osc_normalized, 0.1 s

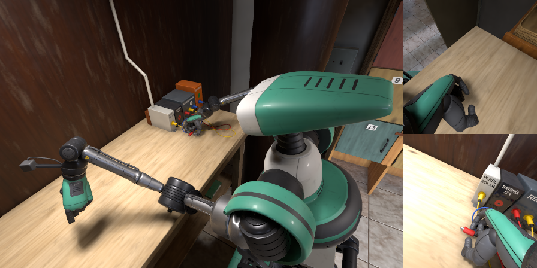R 596 -223 -1, -1 30 -95, 100 3 -1, 10, tips 18 29 106, 18 64 108, 6 43 74, -10 40 66, -22 39 59. L 638 407 123, 58 17 -79, 77 -44 47, 15, tips 17 -26 107, 17 -68 108, 6 -43 74, -10 -40 66, -21 -39 60. Base. Camera 48 479 678, 45 -65 -61, -85 -53 -6

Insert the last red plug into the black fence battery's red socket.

[0.002, 0.001, 0.000, 0.008, -0.003, -0.004, 0.93, 0.000, 0.013, 0.000, 0.006, -0.019, 0.000, 0.000, 0.000, 0.000, 0.000, 0.000, 0.000, 0.000, 0.000, 0.000, 0.000, 0.000, 0.000, 0.000, 0.000, 0.000, 0.69, 0.000, 0.000, 0.000, 0.000, 0.000, 0.000, 0.000, 0.000, 0.000, 0.000, 0.000, 0.000, 0.000, 0.000, 0.000, 0.000, 0.000, 0.000]
